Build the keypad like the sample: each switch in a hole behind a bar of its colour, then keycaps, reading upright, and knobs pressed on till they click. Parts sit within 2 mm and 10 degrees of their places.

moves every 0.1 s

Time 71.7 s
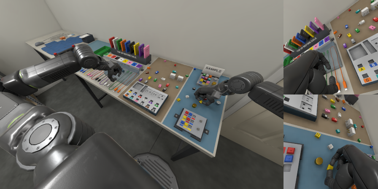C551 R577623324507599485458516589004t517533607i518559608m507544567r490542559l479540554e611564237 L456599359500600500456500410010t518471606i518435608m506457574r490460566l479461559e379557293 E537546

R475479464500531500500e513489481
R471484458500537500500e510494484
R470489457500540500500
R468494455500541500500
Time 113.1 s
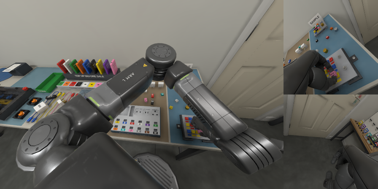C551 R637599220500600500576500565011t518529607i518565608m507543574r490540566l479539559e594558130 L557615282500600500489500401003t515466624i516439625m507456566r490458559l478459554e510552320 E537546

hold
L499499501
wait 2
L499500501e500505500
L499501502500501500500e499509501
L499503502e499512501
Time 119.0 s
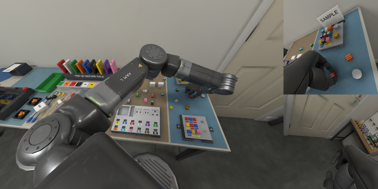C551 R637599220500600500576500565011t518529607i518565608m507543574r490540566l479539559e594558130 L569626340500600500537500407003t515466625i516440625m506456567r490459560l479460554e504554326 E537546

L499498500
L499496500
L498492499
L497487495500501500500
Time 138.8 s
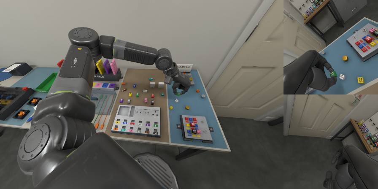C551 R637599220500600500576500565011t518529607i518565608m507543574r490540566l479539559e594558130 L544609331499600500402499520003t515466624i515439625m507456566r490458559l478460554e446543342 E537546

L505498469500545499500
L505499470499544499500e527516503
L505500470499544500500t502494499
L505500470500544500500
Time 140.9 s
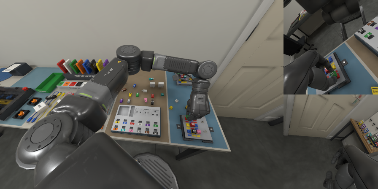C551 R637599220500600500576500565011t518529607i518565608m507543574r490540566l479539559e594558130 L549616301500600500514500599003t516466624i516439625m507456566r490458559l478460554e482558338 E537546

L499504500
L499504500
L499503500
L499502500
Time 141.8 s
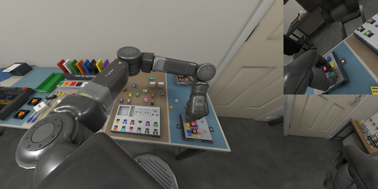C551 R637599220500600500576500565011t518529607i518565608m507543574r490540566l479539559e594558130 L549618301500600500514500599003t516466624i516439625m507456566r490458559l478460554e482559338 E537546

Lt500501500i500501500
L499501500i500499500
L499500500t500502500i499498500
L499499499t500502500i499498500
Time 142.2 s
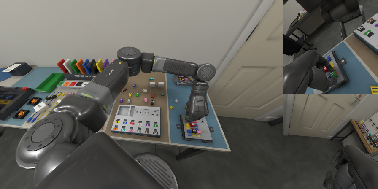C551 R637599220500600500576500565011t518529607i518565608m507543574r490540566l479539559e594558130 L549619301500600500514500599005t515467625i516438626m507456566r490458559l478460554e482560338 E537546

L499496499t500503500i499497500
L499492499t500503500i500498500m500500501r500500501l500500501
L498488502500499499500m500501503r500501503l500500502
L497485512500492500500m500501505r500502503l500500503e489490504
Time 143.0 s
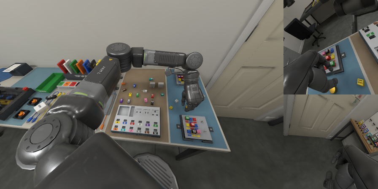C551 R637599220500600500576500565011t518529607i518565608m507543574r490540566l479539559e594558130 L548614313500600500487500599010t515471625i515435626m506457573r490460564l478460557e470556341 E537546

L492516549500468500500r500500502l500500501e470507505
L495517535500477500500r500499502l501501502e480507503
L496517523501485500500
L498516511501493499500
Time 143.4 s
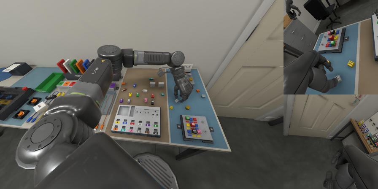C551 R637599220500600500576500565011t518529607i518565608m507543574r490540566l479539559e594558129 L546620331499600500448500586010t515471625i515435626m507457574r490460566l479460559e462559342 E537546

L498513504
L499510500
L499507500500500500500
hold
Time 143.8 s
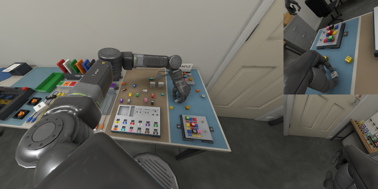C551 R637599220500600500576500565011t518529607i518565608m507543574r490540566l479539559e594558129 L545625332500600500446500584010t515471625i515435626m507457574r490460566l479461559e461561342 E537546

L499501500
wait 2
Lt500495500i501506500
hold
Lt500495500
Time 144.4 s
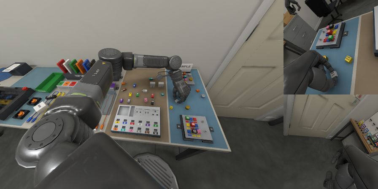C551 R637599220500600500576500565011t518529607i518565608m507543574r490540566l479539559e594558129 L545625332500600500446500584006t515468625i516438626m507457574r490460566l479461559e461561342 E537546

Lt499495500i500507500
Lt500496498i500506498r500500499
Lt501494498i501508497m500500497r500500497l500500498
hold
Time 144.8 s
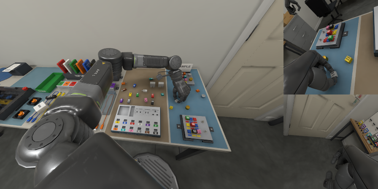C551 R637599220500600500576500565011t518529607i518565608m507543574r490540566l479539559e594558130 L545625332500600500446500584004t515468624i516441626m507457573r490460565l479461559e461561343 E537546

Li501505498m500500497r500500497l500500497
Lm500500497r500500497
Lm500500497r500500497l501500498
Lm500500497r500500497l501499498
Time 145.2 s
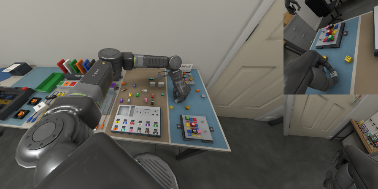C551 R637599220500600500576500565011t518529607i518565608m507543574r490540566l479539559e594558129 L545626332500600500446500584004t515467624i516441625m507456568r490460561l479460555e461561342 E537546

hold
L499499500m500500498r500499498l500499498
L499498500
hold
L499496500
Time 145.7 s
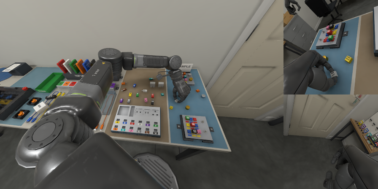C551 R637599220500600500576500565011t518529607i518565608m507543574r490540566l479539559e594558129 L545625332500600500446500584004t515467624i516440625m507456567r490459559l479459554e461561342 E537546

L499493499
L500488496500502500500
L504482485500509500500
L508477471500518500500e520488498
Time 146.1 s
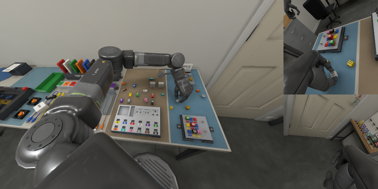C551 R637599220500600500576500565011t518529607i518565608m507543574r490540566l479539559e594558129 L547620328500600500453500588004t515467624i516440625m507456567r490459559l479459553e462560342 E537546

L513475455500527500500e533488495
L516476444500534500500e543489491
L515484445500533500500e545494489
L512491454500528500500e541497488
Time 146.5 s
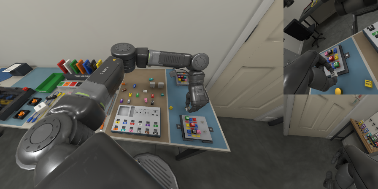C551 R637600220500600500576500565011t518529607i518565608m507543574r490540566l479539559e594558130 L552613308500600501494499600004t515467624i516440625m507456567r490459559l479459553e477556340 E537546

L508499468499519500500e530502490
L505503478499513500500
L502507489499507500500
L500507496
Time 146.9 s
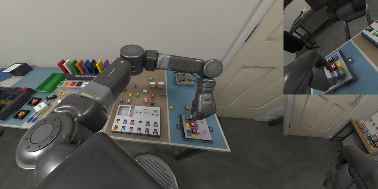C551 R637599221500600500576500565011t518529607i518565608m507543574r490540566l479539559e594558130 L555614300500600500510500599004t515467624i516440625m507456567r490459559l479459553e486557336 E537546

L499505500
hold
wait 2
L499500500
L499501499500501500500
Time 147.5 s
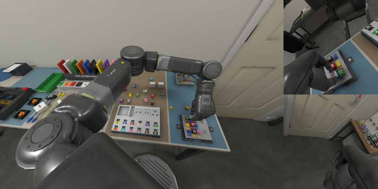C551 R637599220500600500576500565011t518529607i518565608m507543574r490540566l479539559e594558130 L555616300500600500511500599004t515467624i516440625m507456567r490459559l479459553e486558336 E537546

L499502500
L499503500
L499504500
L499504500
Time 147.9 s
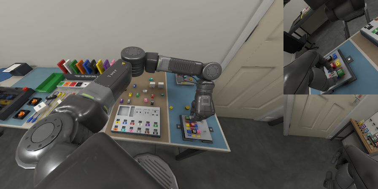C551 R637599220500600500576500565011t518529607i518565608m507543574r490540566l479539559e594558130 L555617300500600500512501599004t515467624i516440625m507456567r490459559l479459553e487559336 E537546

L499503500
L499502500
L499501500
hold
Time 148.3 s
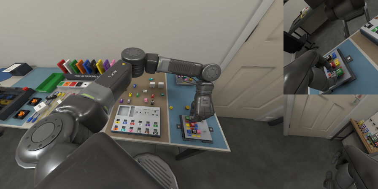C551 R637599220500600500576500565011t518529607i518565608m507543574r490540566l479539559e594558130 L555618300500600500512500599004t515467624i516440625m507456567r490459559l479459553e487560336 E537546

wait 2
L499500500t500497499i500503499
L499501500t501500500i500501500
Lt500501500i500499500
Lt500502500i500498500
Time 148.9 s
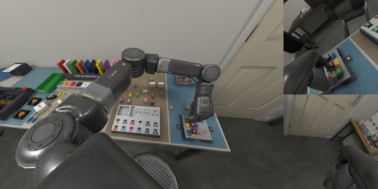C551 R637599220500600500576500565011t518529607i518565608m507543574r490540566l479539559e594558130 L555619300500600500512500599005t516468625i516440626m507456567r490459559l479459553e487560336 E537546

L499498500t500502500i500497500
L499496499t500503500i500497500
L499491499t500502500m500500501r500500501l500500501
L497486502t500501500m500501503r500500503
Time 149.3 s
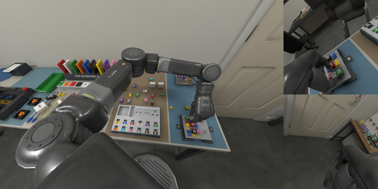C551 R637599220500600500576500565011t518529607i518565608m507543574r490540566l479539559e594558130 L555618299500600500512500599010t515471625i516437626m507456567r490459559l479459554e487559336 E537546

L490482514500497500500m500502504r500500504l500500503e487488506
L481480528500493500500i499499500m500501504l500500503e474486510
L470486545500489500500l500500502e461491513
L463493556500487500500m499500502r499500502l500500502e453497513
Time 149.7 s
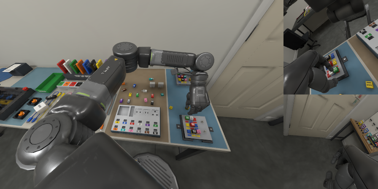C551 R637599221500600500576500565011t518529607i518565608m507543574r490540566l479539559e594558130 L548611310500600500503500600010t515471625i515435626m507458571r491459563l478459557e477555340 E537546

L460504561500486500500m499500502e451502510
L461508561500486500500r500500502e456504507
L462513558501487500500m500499501l500501501e462506504
L466518552500488500500m500499501r500501501e470508502
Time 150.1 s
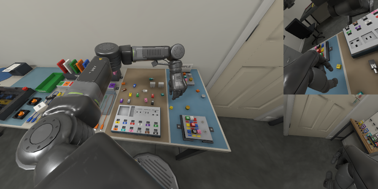C551 R637599220500600500576500565011t518529607i518565608m507543574r490540566l479539559e594558129 L533613333500600500484500599010t515471625i515435626m506458573r490459565l478460558e459556343 E537546

L474520540500491500500m500499501r500501501
L482520526500494500500m500499501l501501501
L491518513501497501500m500499501
L496515505
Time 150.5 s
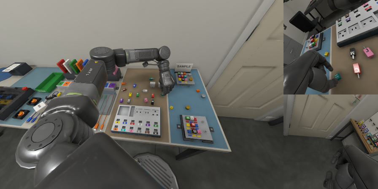C551 R637599220500600500576500565011t518529607i518565608m507543574r490540566l479539559e594558129 L526621346500600499474501597010t515471625i515435626m506457574r490460566l479461559e453560343 E537546

L500512500
L500508499
L499504500
hold
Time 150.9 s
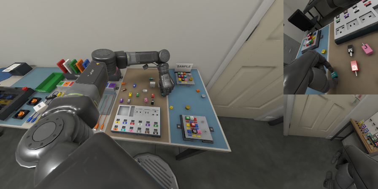C551 R637599220500600500576500565011t518529607i518565608m507543574r490540566l479539559e594558129 L526625346500600500474500597011t515471625i515435626m506456574r490460566l479461560e454562343 E537546

L499500500
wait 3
Lt500497500i501504500
Lt500495500i501506500
Lt500495500
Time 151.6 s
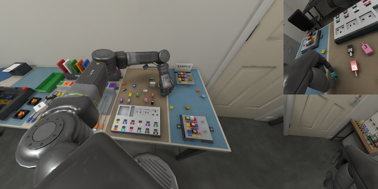C551 R637599220500600500576500565011t518529607i518565608m507543574r490540566l479539559e594558129 L526625346500600500474500597007t515469625i516437626m506456574r490460566l479461560e454562343 E537546

Lt500495500i501506500
Lt500498499i500503499
Lt500494498i501507497m500500498r500500498l500500498
Lm500500497r500500497
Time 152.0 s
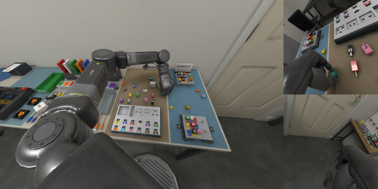C551 R637599220500600500576500565011t518529607i518565608m507543574r490540566l479539559e594558129 L526625346500600500474500597004t515468625i516440626m506456574r490460566l479461559e454562343 E537546

Lt500493498i501507498l500500497
Lm500500497r500500497
Lm500500497r500500497l501499498
L499499500m500500497l501499498
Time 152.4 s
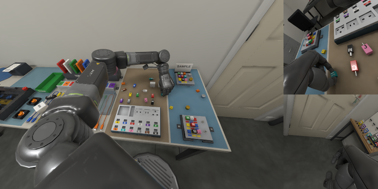C551 R637599220500600500576500565011t518529607i518565608m507543574r490540566l479539559e594558129 L526625346500600500474500597004t515467624i516441625m506456570r490460562l479461556e454562343 E537546

hold
Lt501493498m500500497r500499498l500499498
hold
L499498500
L499497500
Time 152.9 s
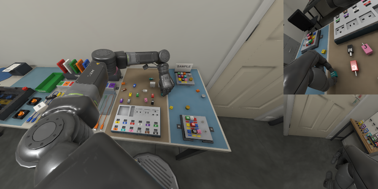C551 R637599220500600500576500565011t518529607i518565608m507543574r490540566l479539559e594558129 L526625346499600500474500597004t515467624i516440626m506456566r490459559l479459554e454562343 E537546

L499494500
L500490499
L505484491500501499500
L512477479500504500500e506488500
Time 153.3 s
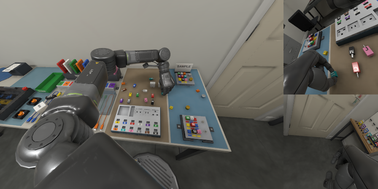C551 R637599220500600500576500565011t518529607i518565608m507543574r490540566l479539559e594558129 L526622344500600500475500597004t515467624i516440626m506456566r490459559l479459554e454561343 E537546

L521474464500507500500e514486500
L529475451500509500500e523487499
L534480443500510500500e532491498
L536482439500511500500e538492496
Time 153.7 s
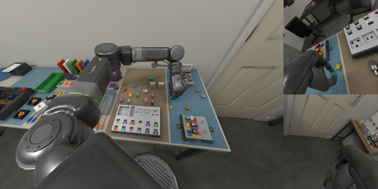C551 R637599220500600500576500565011t518529607i518565608m507543574r490540566l479539559e594558129 L537613327500600501486499599004t515467624i516440626m506456566r490459559l479459554e462556343 E537546

L537487438499511500500e542494493
L537491438499511500500e547496489
L534497443499510499500e547499486
L528502451500509499500e540502486
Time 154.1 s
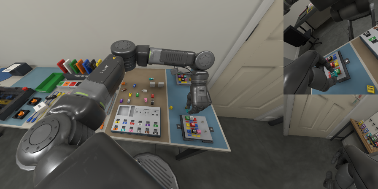C551 R637599220500600500576500565011t518529607i518565608m507543574r490540566l479539559e594558130 L551609303499600500501500600004t515467624i516440626m506456566r490459559l479459554e480554339 E537546

L521507463500506499500e533505487
L513511476500504500500e523507490
L507511487
L502511495499501499500
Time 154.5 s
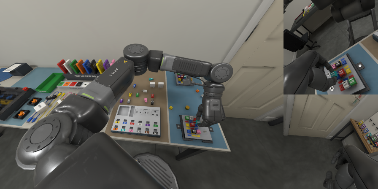C551 R637599221500600500576500565011t518529607i518565608m507543574r490540566l479539559e594558130 L558613292499600500508500600004t515467624i516440626m506456566r490459559l479459554e490556335 E537546

L500507498
L499503500
hold
hold
L499500500
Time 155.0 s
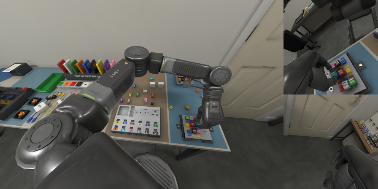C551 R637599220500600500576500565011t518529607i518565608m507543574r490540566l479539559e594558130 L558615291500600500508500600004t515467624i516440626m506456566r490459559l479459554e490558334 E537546

L499501500500501500500
L499502500
L499503500
L499504500
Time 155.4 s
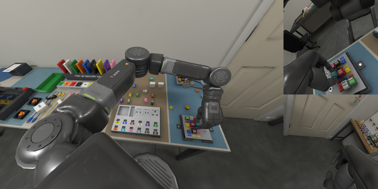C551 R637599220500600500576500565011t518529607i518565608m507543574r490540566l479539559e594558130 L558617291500600500509500600004t515467624i516440626m506456566r490459559l479459554e491559334 E537546

L499504500
L498503500
L498502500t502494498r499499499
L499501501
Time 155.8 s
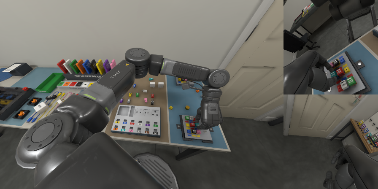C551 R637599220500600500576500565011t518529607i518565608m507543574r490540566l479539559e594558130 L558618291500600500509500600004t516467624i516441626m506456566r490459559l479459554e491560334 E537546

hold
L499499500t501493499
hold
hold
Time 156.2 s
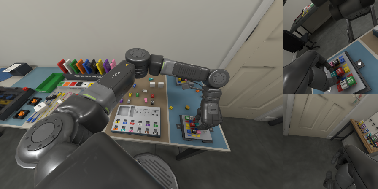C551 R637599220500600500576500565011t518529607i518565608m507543574r490540566l479539559e594558130 L558618291500600500509500600004t516467625i516441626m506456566r490459559l479459553e491560334 E537546

hold
hold
Rt500498504i499504506
Rt500487513i497516515
Rt501473517i497531516
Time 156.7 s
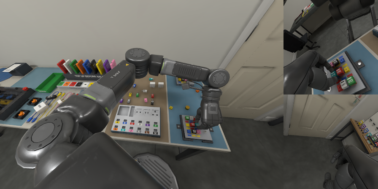C551 R637599220500600500576500565022t518522615i515575619m507544574r490540566l479539559e594558130 L558618291500600500509500600004t516467625i516440626m506456566r490459559l479459553e491560334 E537546

Rt499467513i499535509
Rt499471504
Rt497483499i501511499
hold
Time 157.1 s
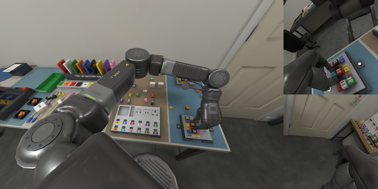C551 R637599220500600500576500565072t516488623i515606624m507544574r490540566l479539559e594558130 L558618291500600500509500600004t516467625i516440626m506456566r490459559l479459553e491560334 E537546

hold
hold
R497499505500498500500t500502501i500497501 L499500500t500495499i501505499
R495499510500497500500t500508502i500492502 L499501500t500498500i500502500
R491499520500495500500t500511501i500489501 Lt500501500i500499500
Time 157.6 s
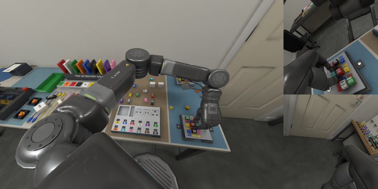C551 R636599223500600500574500567066t515491624i515600625m507544574r490540566l479539559e595558131 L558619291500600500509500600005t516467625i516440626m506456566r490459559l479459553e491560334 E537546

R486499530500492500500t500513501i500487501 Lt500501500
R481500542500489500500t500510500i500489500 L499499500t500502500i500498500
R478501551500487500500i500488500 L499497500t500503500i499497500
R476502556500485500500i500489500 L499492500t500504500i499496500
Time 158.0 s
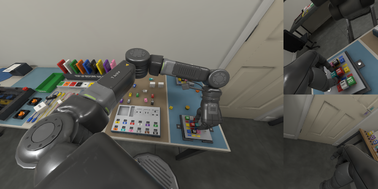C551 R629600240500600499562500578045t515504626i515585626m507544574r490540566l479539559e605556141 L558618291500600500509500600008t516470625i516437626m506456566r490459559l479459553e491560334 E537546

R474501558501484500500t500501498i500489500 L497487501500499500500t500502500m500500502r500500502l500500501
R474501558501485500500t500507499i500488500 L490482506500493500500r500501504l500500502e486486507
R474501558500485500500t500511500i500488500 L479478512500485500500t499499499m500500502r500501505l500500503
R474502558500484500500t500511500i500488500 L464478522500474500500m500500502r500501505l500500502
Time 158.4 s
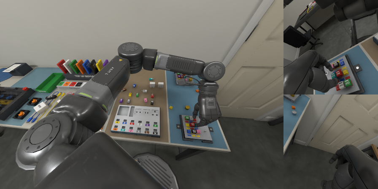C551 R619601264500600499544501590031t515512624i515571626m507544574r490540566l479539559e617555161 L553611294500600500496500600011t516471625i515435626m507456568r490460563l478459556e484555337 E537546

R473502559501484500500t500511500i500494500e518497557 L453481530500466500500m500500502r500500502l500500502e422485520
R473502559501484499500t500510500i500495500e513496558 L447485535500461500500i500501499m500500502r500500502e412485514
R474502557501485499500t500510500 L446488534500460500500m500500502l500500501e409487504
R475503557500485500500t500504500 L445490534500459500500m500500502e410490494
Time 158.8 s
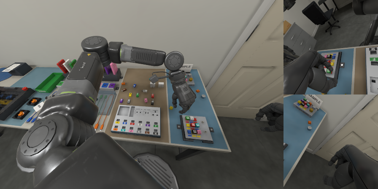C551 R611602284500600500526500597017t515522625i515565626m507544574r490540566l479539559e624554184 L536606306500600500451500587010t515471624i515435625m507456570r490460565l478459557e451549342 E537546

R475504557500485500500t500504499i501494498m500500499r500500498l500500499 L446491534500460500500m500500502r500500501l500501501e413493484
R475504558501484500500t500502500i500500499m499500500r500499500l500500501 L446492535500460500500m500500502
R475504558501484500500t500501500i500500499r500499500 L446493535500459500500m500500502
R475506558501484500500t500504499i500498499m500500499r500500499l500500499 L446494535499459501500m500500502l501500501
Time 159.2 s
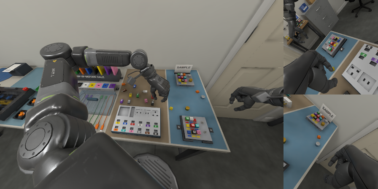C550 R601605308500600499505501600013t515526624i516563625m506544574r490540566l479539560e623556208 L515604320501600500412500548010t515471624i515435625m507457573r490460566l478460558e418549334 E537546

R476506558501485500500t500504499i500496499m500500497r500500497l500500497 L446493535499459501500l501500501
R477507556501485500500t500504499i500496500l501500497 L447494534500460501500
R477508555501485500500m500500497r500500497l501500497 L447495533501459501500l500501501
R477509553501485500500m500500497r500500497 L447495534501459501500e460520454
